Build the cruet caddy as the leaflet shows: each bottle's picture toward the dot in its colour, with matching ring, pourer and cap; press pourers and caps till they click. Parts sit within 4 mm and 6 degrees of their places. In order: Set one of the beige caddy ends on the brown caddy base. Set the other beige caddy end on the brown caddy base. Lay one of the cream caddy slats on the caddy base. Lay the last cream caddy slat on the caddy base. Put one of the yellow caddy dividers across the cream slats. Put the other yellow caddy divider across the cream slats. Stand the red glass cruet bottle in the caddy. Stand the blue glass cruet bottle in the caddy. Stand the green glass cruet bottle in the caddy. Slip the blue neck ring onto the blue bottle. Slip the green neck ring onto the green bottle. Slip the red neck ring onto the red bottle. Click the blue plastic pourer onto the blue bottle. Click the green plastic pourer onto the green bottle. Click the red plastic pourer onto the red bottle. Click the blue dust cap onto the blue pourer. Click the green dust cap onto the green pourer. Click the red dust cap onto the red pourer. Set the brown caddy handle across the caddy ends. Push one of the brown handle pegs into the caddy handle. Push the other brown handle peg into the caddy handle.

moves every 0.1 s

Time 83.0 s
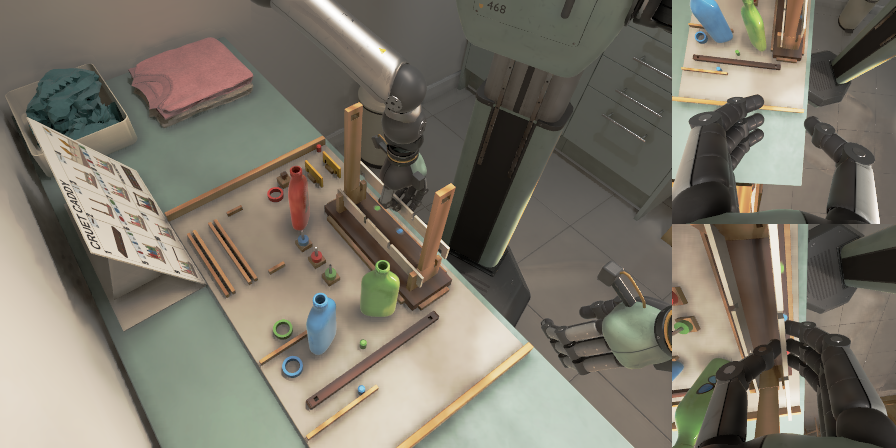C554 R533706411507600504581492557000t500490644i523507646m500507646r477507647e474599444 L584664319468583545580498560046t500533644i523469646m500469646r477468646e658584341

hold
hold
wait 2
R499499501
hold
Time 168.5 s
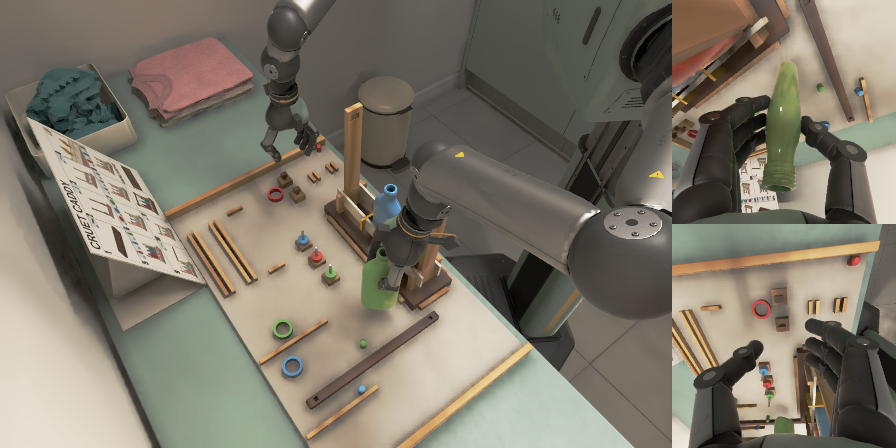C554 R473703449499600500583501556049t500466645i523532647m500533646r477533646e523596494 L522700364475597502497502400032t500525644i523477647m500475647r477477647e567595304

L498496501500503500500
L493494501500505500500
L483490501500506499500
L473487501500507499500e490489509
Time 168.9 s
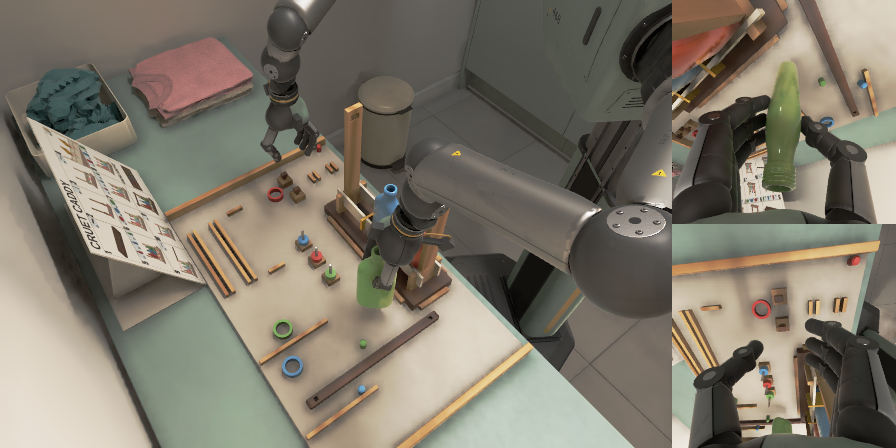C554 R473703449499600500583501556049t500466645i523532647m500533646r477533646e523596494 L518698364476597504491502400032t500525644i523477647m500475647r477477647e566594304

L464484503500507499500
L461483508499508499500
L466484518500509500500
L476487528500510500500
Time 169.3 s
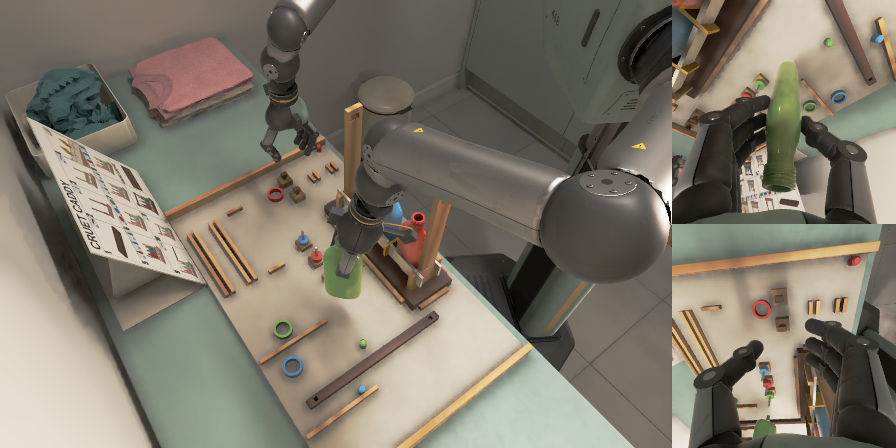C554 R473703449499600500583501556049t500466645i523532647m500533646r477533646e523596494 L503693367478597507480502402032t500525644i523477647m500475647r477477647e559590311

L488490540500512499500
L498492549500514499500e474493530
L505493554501516500500e476493531
L510492554501517500500
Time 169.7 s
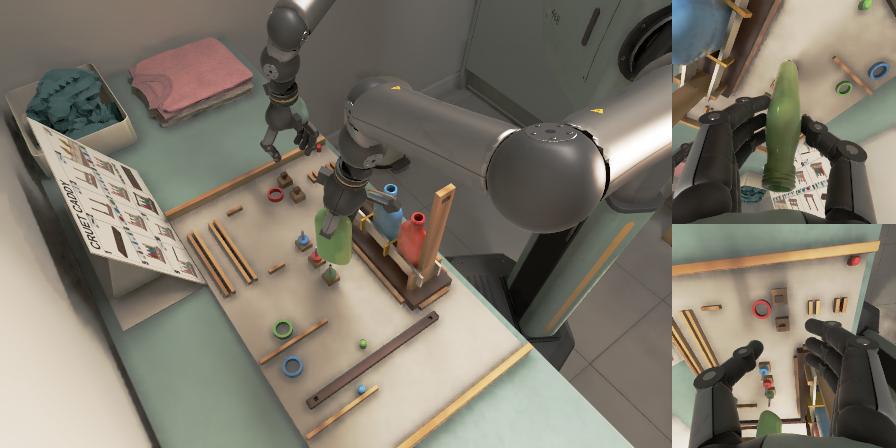C554 R473703449499600500583501556049t500466645i523532647m500533646r477533646e523596494 L499689388481597512459503409032t500525644i523477647m500475647r477477647e549587323

L517491552501519500500
L522489549501520500500
L525490546502521500500
L525491540502520501500e491495518
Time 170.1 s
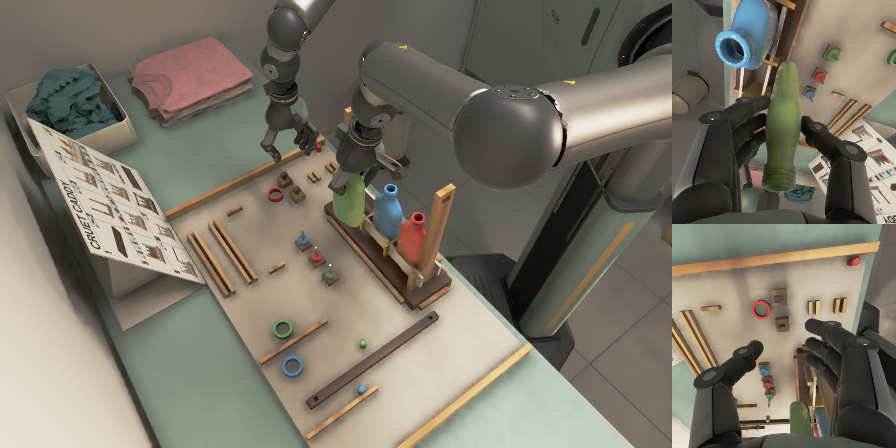C554 R473703449499600500583501556049t500466645i523532647m500533646r477533646e523596494 L506685408485597518436504423032t500525644i523477647m500475647r477477647e542585334

L521495531502517501500e493496515
L515498522502513501500
L509501512501507500500
L505502505501503500500
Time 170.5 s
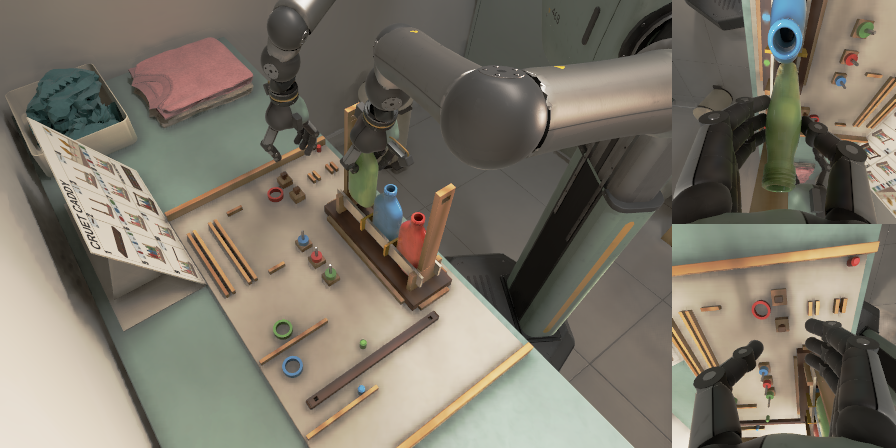C554 R473703449499600500583501556049t500466645i523532647m500533646r477533646e523596494 L514684420489596524420505440032t500525644i523477647m500475647r477477647e540584339

L502501502
hold
hold
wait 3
L501499499
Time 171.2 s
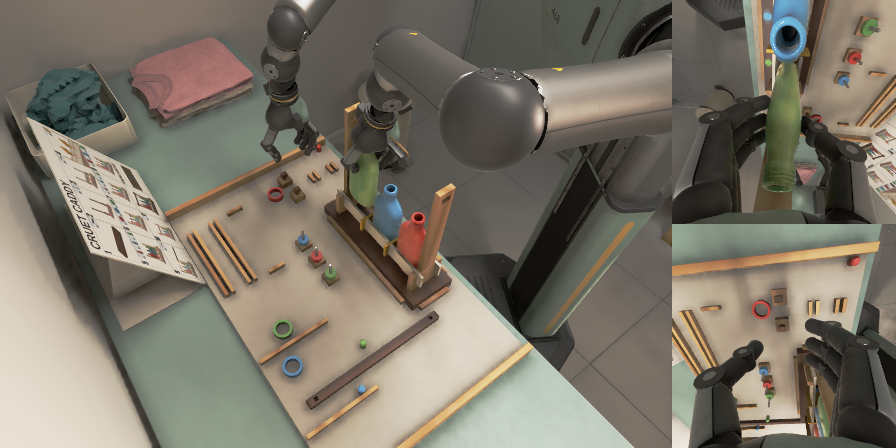C554 R473703449499600500583501556049t500466645i523532647m500533646r477533646e523596494 L514685421489596525420506441032t500525644i523477647m500475647r477477647e540585339

hold
L502499500500501500500
hold
hold
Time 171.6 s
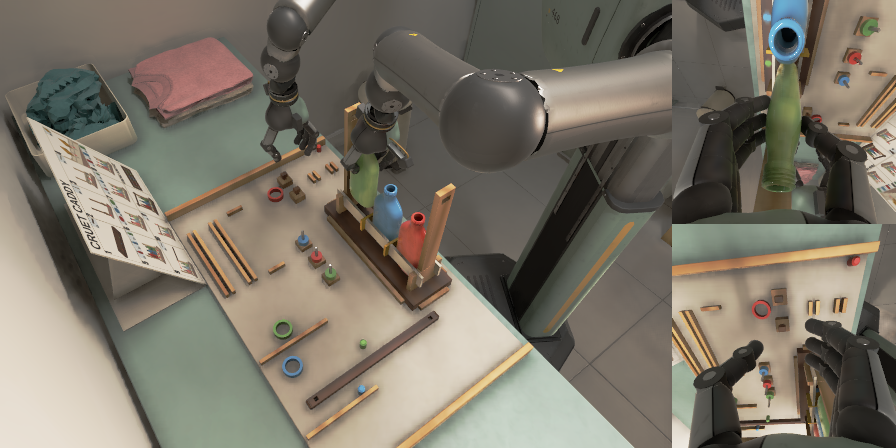C554 R473703449499600500583501556049t500466645i523532647m500533646r477533646e523596494 L514685421489596525419506442032t500525644i523477647m500475647r477477647e540585338

L501500501
L501502502499501499500
L502505503
L502506503499501500500
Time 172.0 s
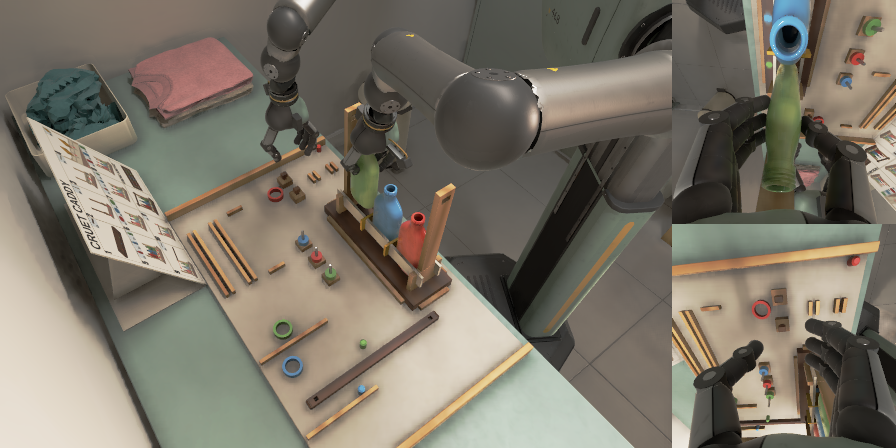C554 R473703449499600500583501556049t500466645i523532647m500533646r477533646e523596494 L514687421490597524418506442032t500525644i523477647m500475647r477477647e539586340

L502507502499501500500
L501509501
L501514500
L502517500
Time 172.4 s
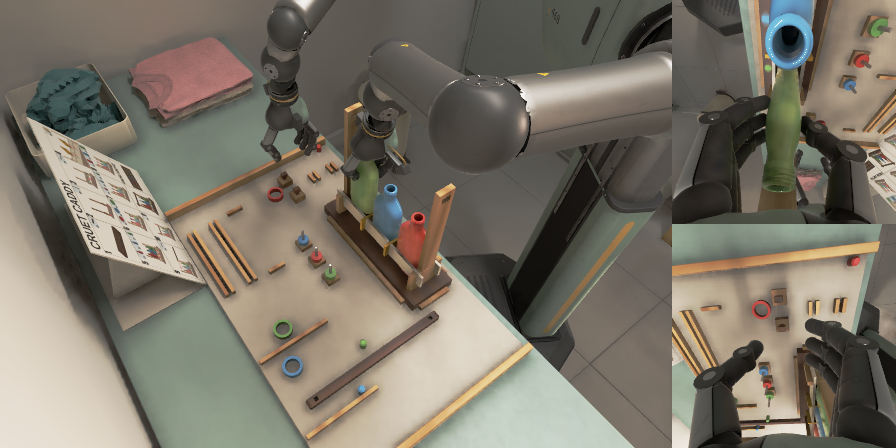C554 R473703449499600500583501556049t500466645i523532647m500533646r477533646e523596494 L515693422491597523418506443032t500525644i523477647m500475647r477477647e538589341

L502520501
L501520501t500473489i500515495m500517494r500515495
L502517501
L502513500
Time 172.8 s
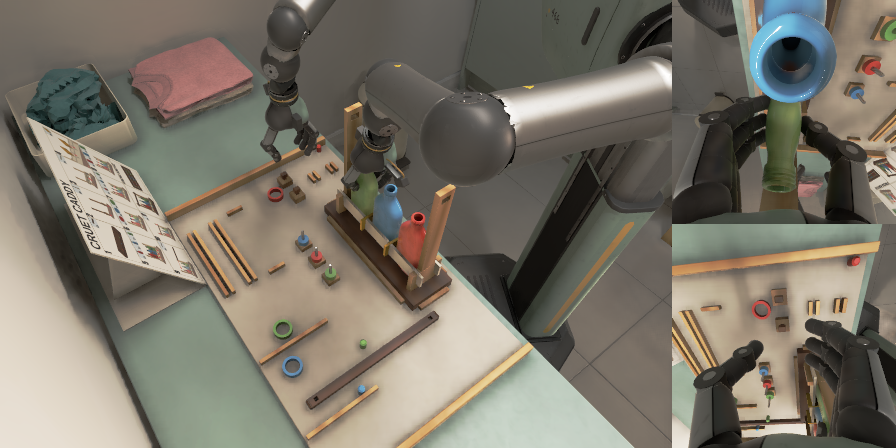C554 R473703449499600500583501556049t500466645i523532647m500533646r477533646e523596494 L515701422491597523418506443032t500525644i523477647m500475647r477477646e537595343

L501507500e499505502
L501504501e499501502
hold
L502500500
hold
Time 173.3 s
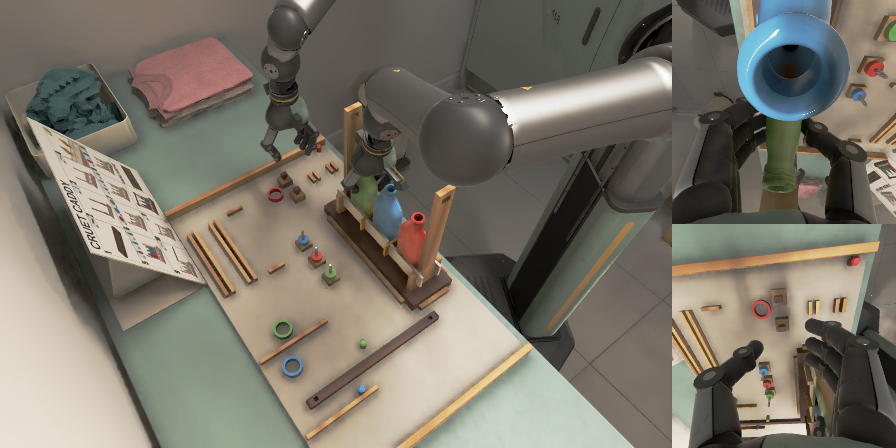C554 R473703449499600500583501556049t500466645i523532647m500533646r477533646e523596494 L515703422490597523418505443032t500525644i523477646m500475647r477477646e537596343

hold
L501501500t500479492i500512496m500513496r500511496
Lt500493498i500504499m500504499r500504499
Lt500501500i500499500m500499500r500499500
hold
L501501501i500499500m500499500r500499500
Lt500501500i500499500r500499500
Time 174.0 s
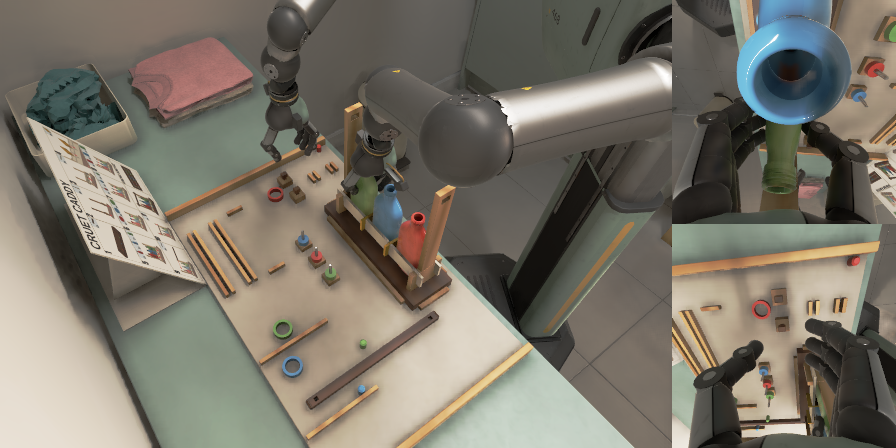C554 R473703449499600500583501556049t500466645i523532647m500533646r477533646e523596494 L515703422490597523418505443036t500527645i523475647m500473647r477475646e537596343

Lt500503500i500497500m500497500r500497500
Lt500507500i500492500m500493500r500493500
L501495500t500508500m500494500
L501489500t500505500i500495500m500497500
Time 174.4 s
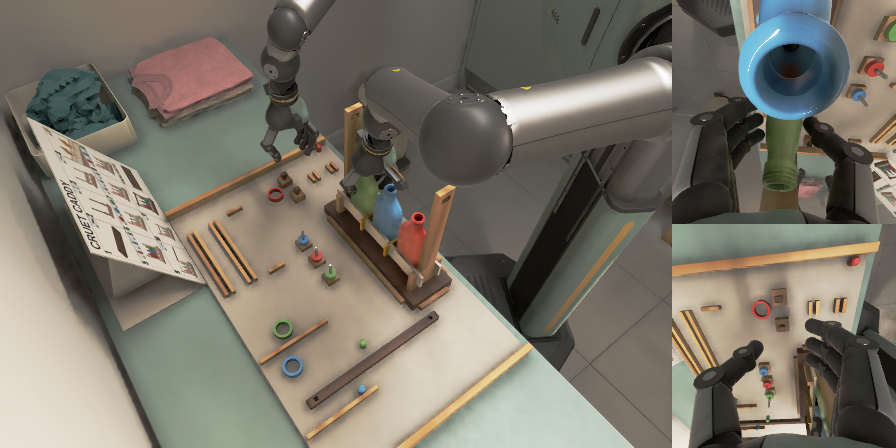C554 R473703449499600500583501556049t500466645i523532647m500533646r477533646e523596494 L515702422490597523418506443048t500533645i523468647m500468647r477469647e537596343

L501481499
L501473499
L500465499
L501461500e505475497
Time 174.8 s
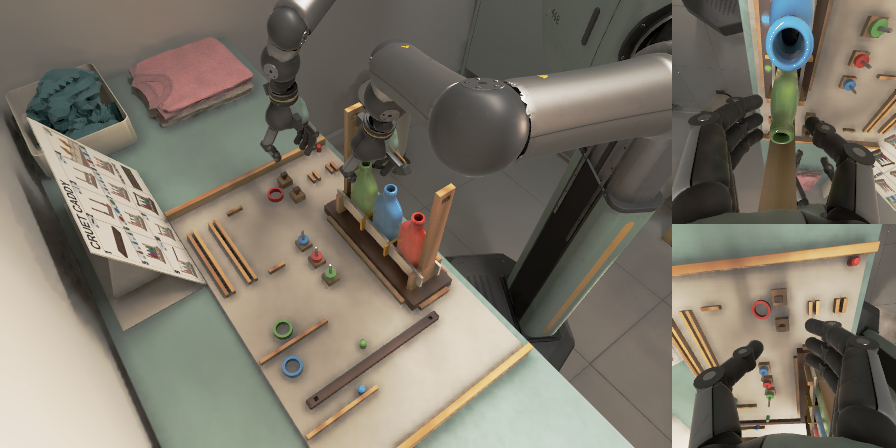C554 R473703449499600500583501556049t500466645i523532647m500533646r477533646e523596494 L515689422490597523418506443049t500534645i523467647m500467647r477468646e538589341

L503463501e505476499
L505469503e504481501
L508480506
L512490508
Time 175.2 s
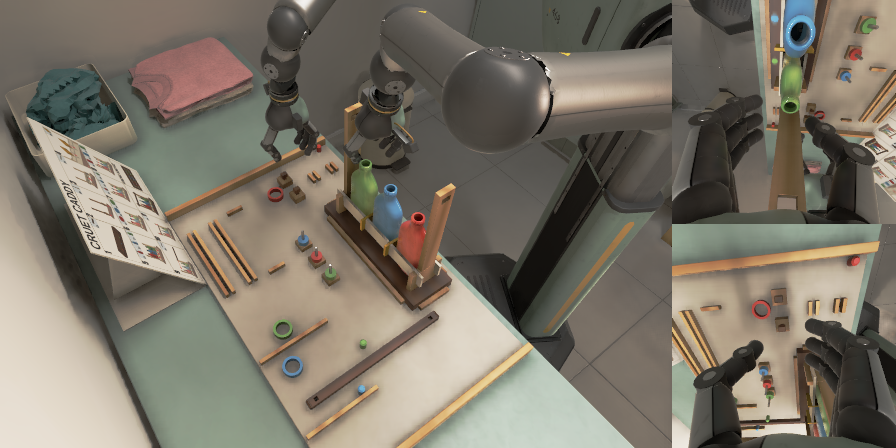C554 R473703449499600500583501556049t500466645i523532647m500533646r477533646e523596494 L517678423491597523418506443049t500534645i523467647m500467647r477468646e540580341

L514499509
L514503510
L511502508
L508499505
